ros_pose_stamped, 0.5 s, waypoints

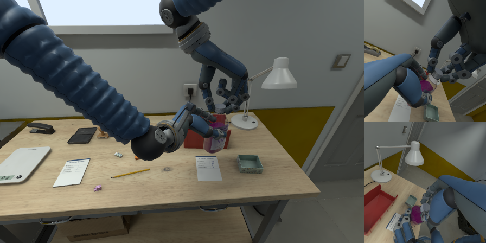R 627 -177 337, 0 0 -100, -10 -99 0, 26, tips 22 50 197, 42 100 198, 10 104 199, -18 68 90. L 622 -172 248, 20 -86 -47, -97 -23 0, 60, tips 25 -34 198, 37 -121 200, 7 -119 200, -22 -114 193. Camera 110 -8 614, 84 -7 -55, -8 -100 0
right_pose: {position: {x: 0.6268, y: -0.1770, z: 0.3368}, orientation: {x: 0.999, y: -0.053, z: 0.000, w: 0.001}}
right_gripper: {position: 0.0261}
right_thumb: {thumb_x: 0.0221, thumb_y: 0.0496, thumb_z: 0.1967}
right_index: {index_x: 0.0422, index_y: 0.0996, index_z: 0.1983}
right_middle: {middle_x: 0.0102, middle_y: 0.1035, middle_z: 0.1994}
right_ring: {ring_x: -0.0184, ring_y: 0.0685, ring_z: 0.0897}
left_pose: {position: {x: 0.6218, y: -0.1724, z: 0.2483}, orientation: {x: 0.670, y: -0.533, z: 0.406, w: 0.319}}
left_gripper: {position: 0.0601}
left_thumb: {thumb_x: 0.0251, thumb_y: -0.0336, thumb_z: 0.1976}
left_index: {index_x: 0.0366, index_y: -0.1206, index_z: 0.1997}
left_middle: {middle_x: 0.0073, middle_y: -0.1187, middle_z: 0.1999}
left_ring: {ring_x: -0.0220, ring_y: -0.1137, ring_z: 0.1933}

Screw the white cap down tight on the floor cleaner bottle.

right_pose: {position: {x: 0.6266, y: -0.1770, z: 0.3369}, orientation: {x: 0.998, y: -0.060, z: 0.000, w: 0.001}}
right_gripper: {position: 0.0116}
right_thumb: {thumb_x: 0.0369, thumb_y: 0.0794, thumb_z: 0.1869}
right_index: {index_x: 0.0393, index_y: 0.0874, index_z: 0.1945}
right_middle: {middle_x: 0.0101, middle_y: 0.0859, middle_z: 0.1921}
right_ring: {ring_x: -0.0184, ring_y: 0.0685, ring_z: 0.0896}
left_pose: {position: {x: 0.6224, y: -0.1727, z: 0.2476}, orientation: {x: 0.675, y: -0.527, z: 0.408, w: 0.316}}
left_gripper: {position: 0.0679}
left_thumb: {thumb_x: 0.0248, thumb_y: -0.0289, thumb_z: 0.1975}
left_index: {index_x: 0.0368, index_y: -0.1252, index_z: 0.1994}
left_middle: {middle_x: 0.0073, middle_y: -0.1230, middle_z: 0.1999}
left_ring: {ring_x: -0.0220, ring_y: -0.1168, ring_z: 0.1935}
